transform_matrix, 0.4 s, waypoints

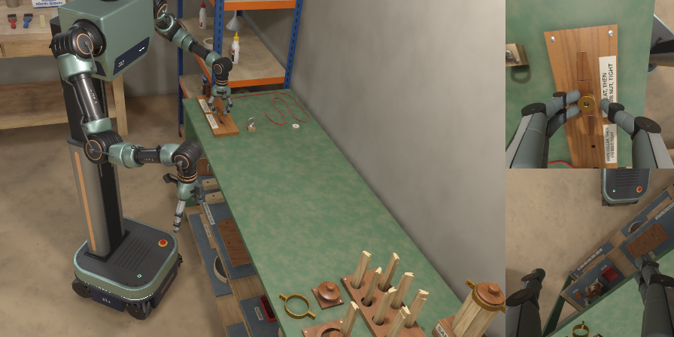R 529 -365 190, 0 0 -100, 0 100 0, 126, tips 0 -75 146, 12 74 147, -12 74 147. L 308 429 73, 0 0 -100, -85 -52 0, 28, tips 0 23 146, 12 -22 147, -12 -22 147. Base. Camera 1008 -1326 1246, -22 75 -62, 93 34 9
right matrix: -1.000 0.000 -0.002 0.529 0.000 1.000 0.000 -0.365 0.002 0.000 -1.000 0.190; gripper: 0.126; thumb: 0.000 -0.075 0.146; index: 0.012 0.074 0.147; middle: -0.012 0.074 0.147
left matrix: 0.520 -0.854 -0.003 0.308 -0.854 -0.520 -0.002 0.429 0.001 0.004 -1.000 0.073; gripper: 0.028; thumb: 0.000 0.023 0.146; index: 0.012 -0.022 0.147; middle: -0.012 -0.022 0.147
base: 0.000 0.000 0.000

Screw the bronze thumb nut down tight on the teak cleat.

right matrix: -1.000 0.000 -0.001 0.529 0.000 1.000 0.000 -0.365 0.001 0.000 -1.000 0.190
left matrix: 0.999 -0.038 -0.001 0.311 -0.038 -0.999 -0.005 0.428 -0.001 0.005 -1.000 0.073; index: 0.012 -0.021 0.147
